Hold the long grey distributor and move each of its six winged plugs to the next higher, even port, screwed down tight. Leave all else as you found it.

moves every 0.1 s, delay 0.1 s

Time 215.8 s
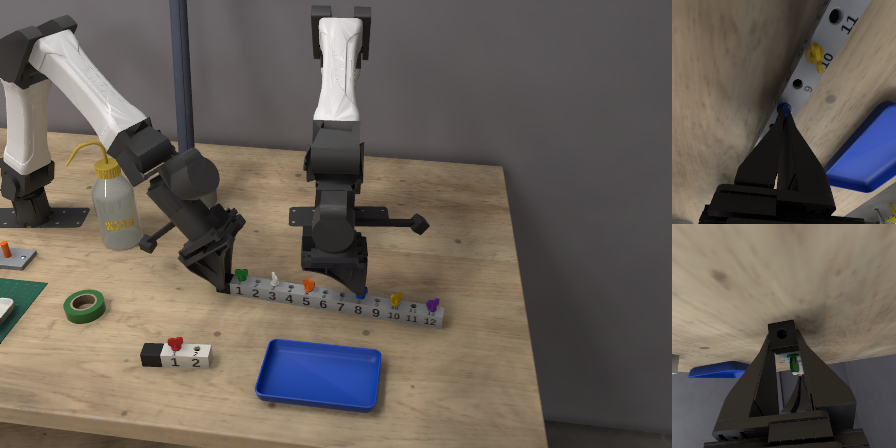C535 R457670462565575487520500598025 L511668448497600499504499400002

L499500499501451500500
L499499499502435500500
L499499499502432500500
L500499499502430500500
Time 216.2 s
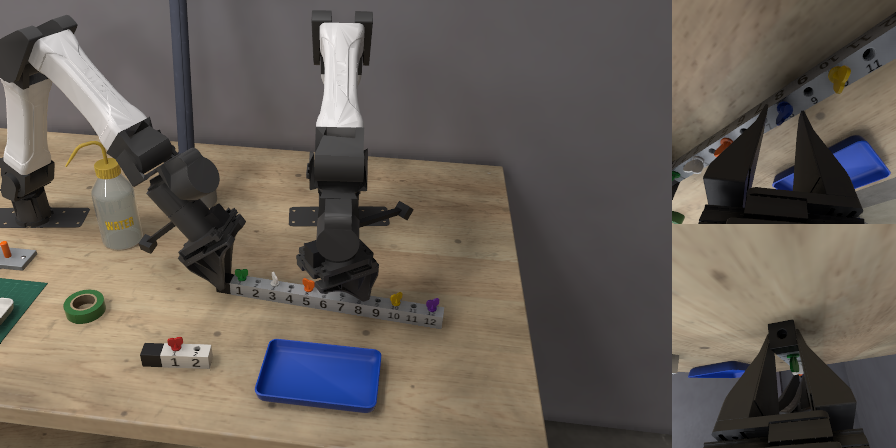C535 R457670462565575487520500598025 L511668448497600499569501427032

L501500499502430501500
L501500499502430501500
L501500499502431501500
L502499500502431500500
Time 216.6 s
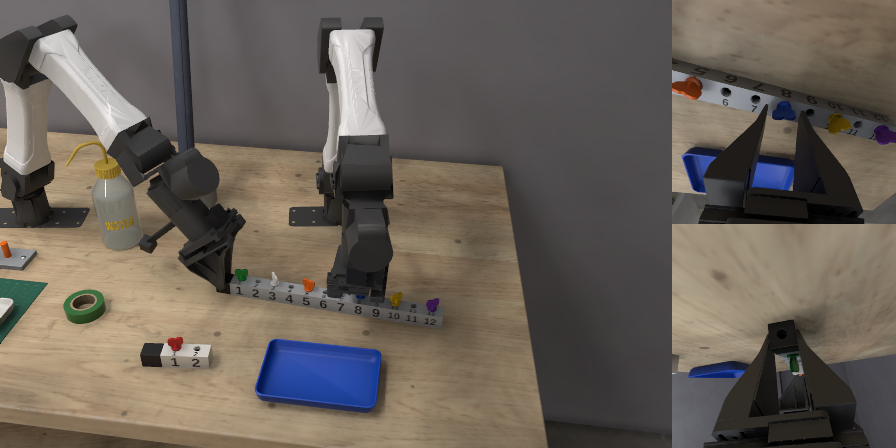C535 R457670462565575487520500598025 L511668447497600499600503498032

L502499500502431501500
L501499500501431501500
L501499501502431501500
L500499501502431501500
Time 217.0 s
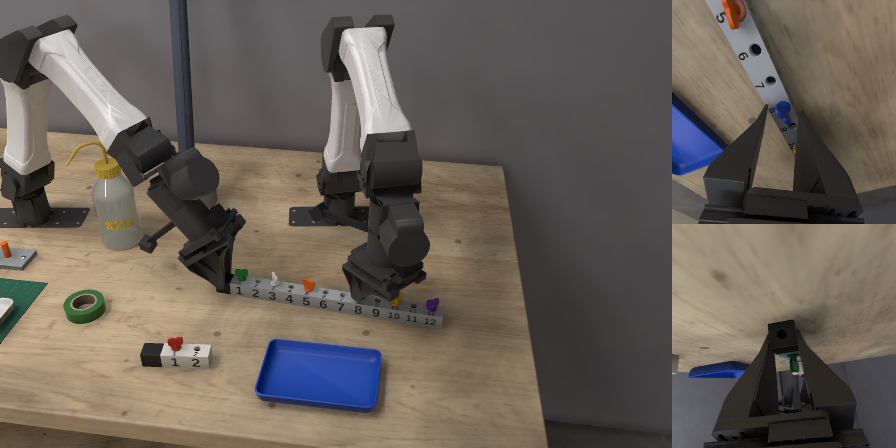C535 R457670462565575487520500598025 L511667448497600498555503583032

L499500500502435501500
L499500500501455500500
L500500500500479500500
hold
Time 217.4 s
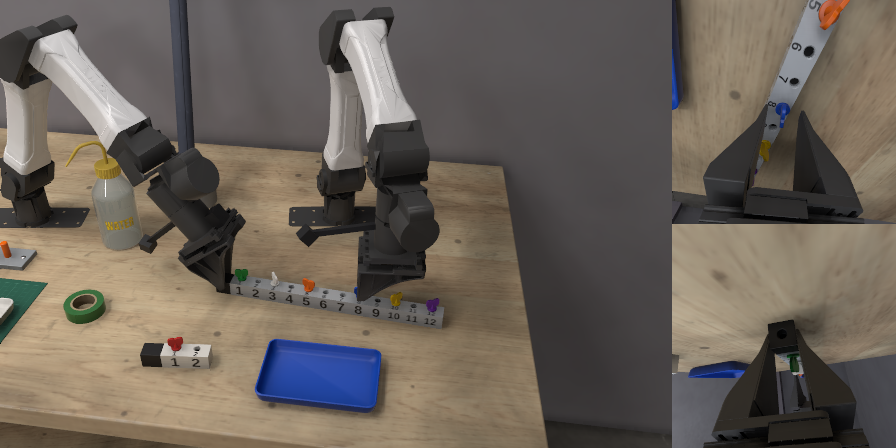C535 R457670462565575487520500598025 L511667448497600499499501600032

hold
L500500499500502500468
L500500499500507500500
L501500499499527499500
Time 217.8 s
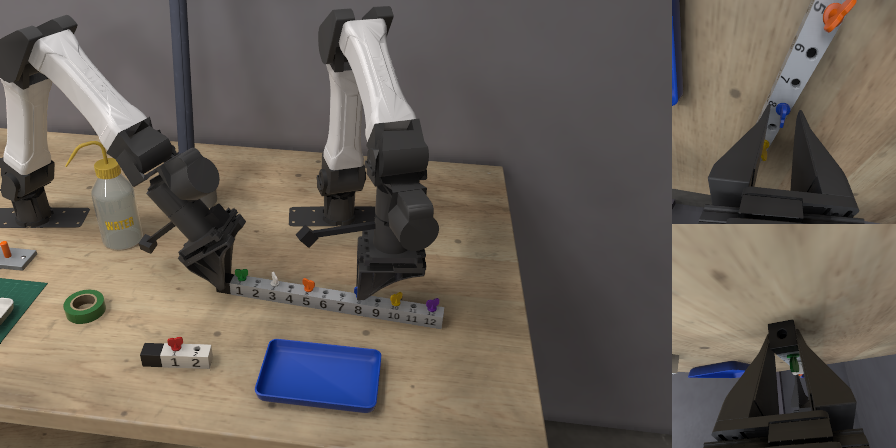C535 R457670462565575487520500598025 L511667447497600498500502600005

L502501499499549499500
L501501499498564499500
L501501499498568499500
L501501499498569499500
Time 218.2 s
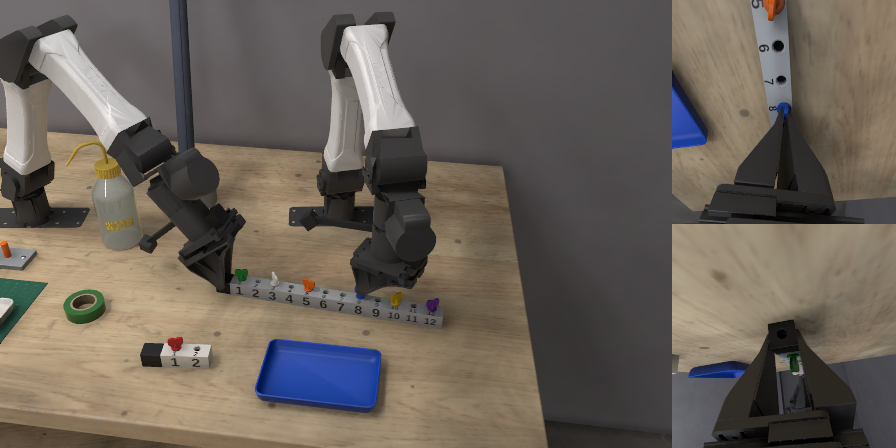C535 R457670462565575487520500598025 L511668447497600498565503576002

L501501499498569499500
L501501499498569499500
L500501499497568499500
L499501499497568499500
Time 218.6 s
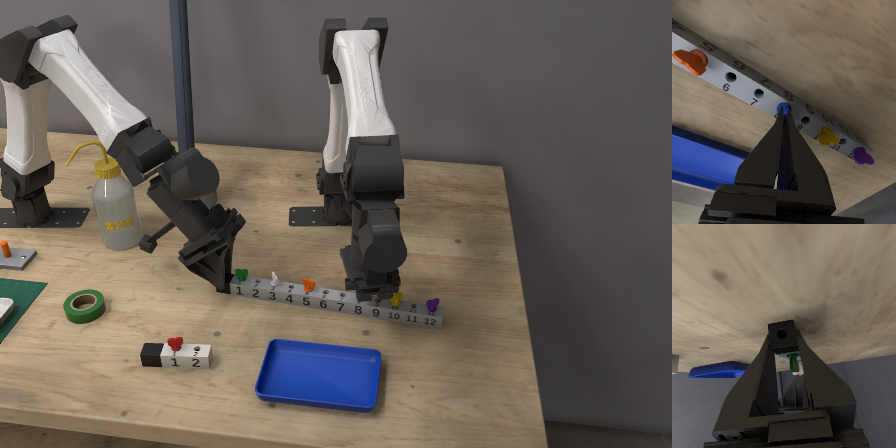C535 R457670462565575487520500598025 L511668448497600499600503497002

L500501500498569499500
L500501500498569499500
L499501500498569499500
L500501500498569500500
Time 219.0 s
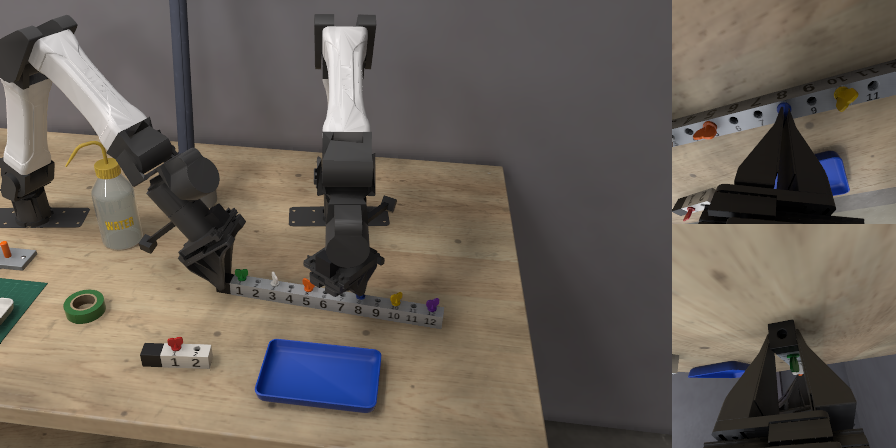C535 R457670462565575487520500598025 L511668448497600499561501421002

L501501500498565500500
L501501500498544500500
L501501500499521499500
hold
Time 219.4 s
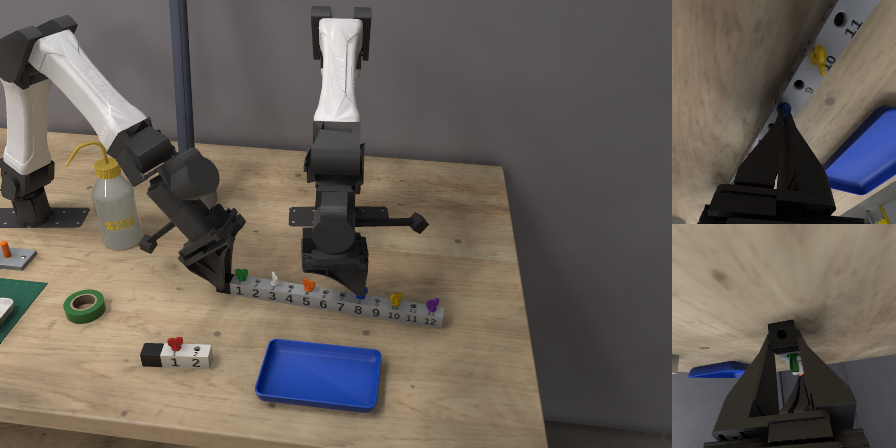C535 R457670462565575487520500598025 L511668448497600499505499400002

hold
L500500499501475500530
L499499499501451500500
L499499499501435500500
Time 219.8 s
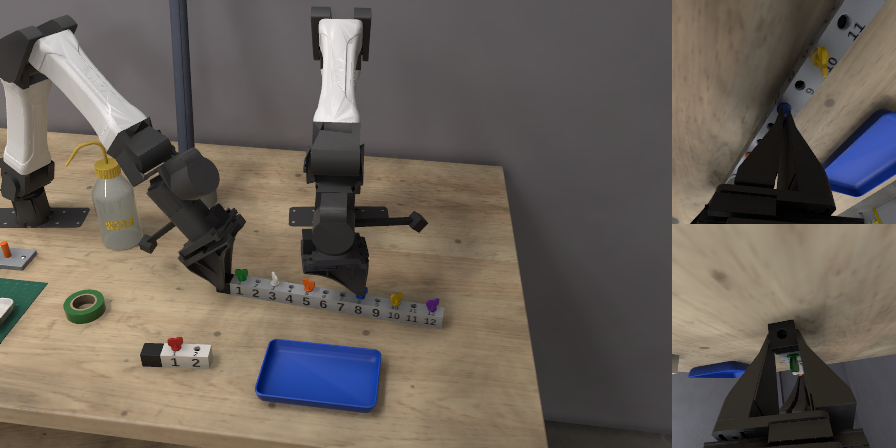C535 R457670462565575487520500598025 L511668448497600499531500405025

L500500499502431500500
L501500499502430501500
L501500499502431501500
L501499499502431501500
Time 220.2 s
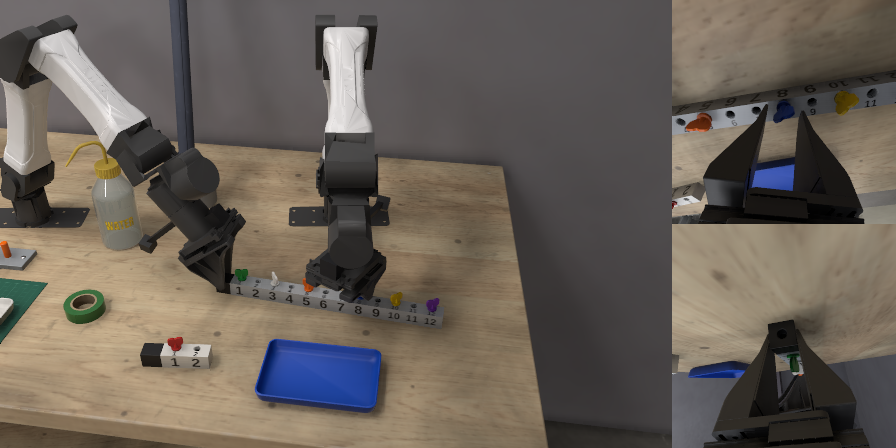C535 R457670462565575487520500598025 L511668447497600499593502465032

L501499499502430501500
L502499500502431501500
L502500500502431501500
L501500500502431501500
